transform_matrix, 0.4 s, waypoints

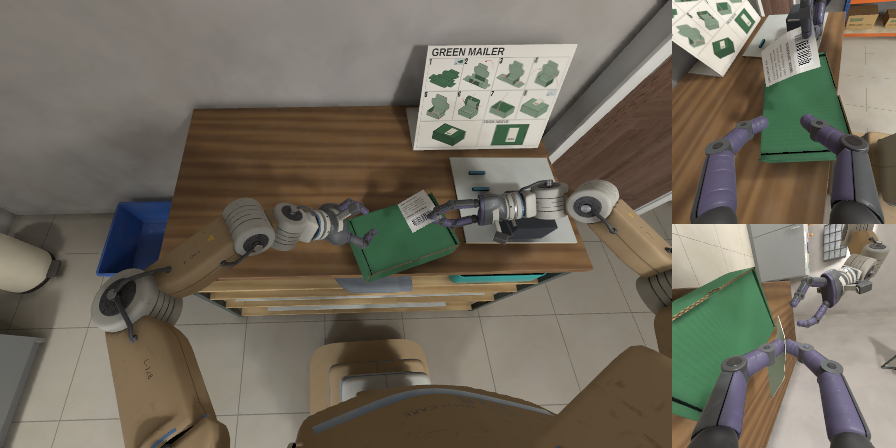R 465 -106 181, 4 95 -31, 19 30 94, 0, tips 0 -6 145, 0 6 146. L 468 49 169, 29 -73 -61, -95 -27 -13, 37, tips 0 27 146, 0 -26 146. Base. Camera 168 145 810, 42 -3 -91, -6 -100 0
right matrix: -0.982 0.187 0.039 0.465 0.095 0.301 0.949 -0.106 0.165 0.935 -0.313 0.181; gripper: 0.000; thumb: 0.000 -0.006 0.145; index: 0.000 0.006 0.146
left matrix: 0.067 -0.954 0.293 0.468 -0.626 -0.268 -0.733 0.049 0.777 -0.134 -0.615 0.169; gripper: 0.037; thumb: 0.000 0.027 0.146; index: 0.000 -0.026 0.146
base: 0.000 0.000 0.000

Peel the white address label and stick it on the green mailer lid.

right matrix: -0.982 0.187 -0.027 0.463 0.036 0.328 0.944 -0.100 0.185 0.926 -0.329 0.181; thumb: 0.000 0.004 0.141; index: 0.000 -0.008 0.139
left matrix: 0.066 -0.954 0.292 0.467 -0.626 -0.268 -0.733 0.049 0.777 -0.135 -0.615 0.169; gripper: 0.038; thumb: 0.000 0.028 0.146; index: 0.000 -0.027 0.147
